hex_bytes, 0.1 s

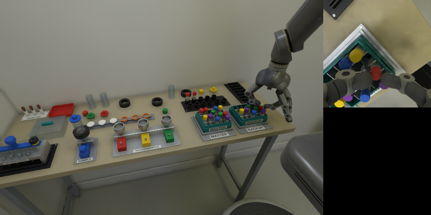R 413 486 597, 0 100 -1, 83 0 -55, 12, tips 0 -19 158, 30 100 173, 0 15 161, -30 106 172. Base. Camera 554, -2 62 78, 100 4 0

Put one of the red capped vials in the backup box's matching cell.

800800800800800800DFA800800800800800800800800800800800800800800800
